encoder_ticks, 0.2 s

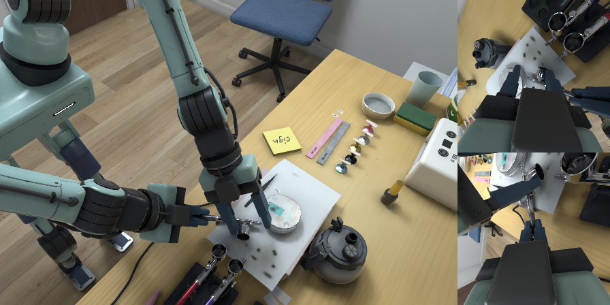R joints 7 53 27 88 -4 15 -20, 496 66 52, 30 65 -70, 45 -74 -50, 9. L joints -10 45 -1 81 -53 19 -13, 587 99 89, 58 -9 -81, -72 -53 -45, 54. Torso joints 290. Camera 709 -184 645, -35 54 -77, 80 60 6
2126,2655,2359,3049,1998,2215,1825,9,1939,2554,2037,2974,1449,2264,1898,54,290

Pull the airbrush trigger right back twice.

2126,2655,2359,3048,1998,2215,1825,6,1952,2533,2067,2966,1468,2296,1869,54,290
